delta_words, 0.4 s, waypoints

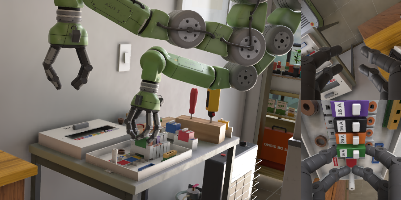R -5 392 1256, -12 98 -16, 81 0 -59, 39, tips 18 -27 147, 18 28 147, -18 9 141, -18 -9 141. L -194 184 996, 0 100 0, -93 0 -37, 29, tips 18 23 146, 18 -22 146, -18 -22 146, -18 22 146. Base. Camera 1313, 2 21 98, 100 -8 0

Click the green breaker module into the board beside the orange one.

R down 2 tipaway 0 close 14t500515496i500477493m500500500r500500500 L near 1 open 1t500500500i500500500m500500500r500501499 B500500500
